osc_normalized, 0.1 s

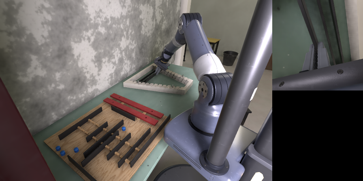R 664 -259 70, 41 11 -91, 86 29 42, 5. Base. Camera -171 535 615, 70 -49 -53, -59 -81 -3

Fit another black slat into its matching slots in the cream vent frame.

[0.006, 0.009, -0.012, 0.000, 0.000, 0.000, 1.00, 0.000, 0.000, 0.000]
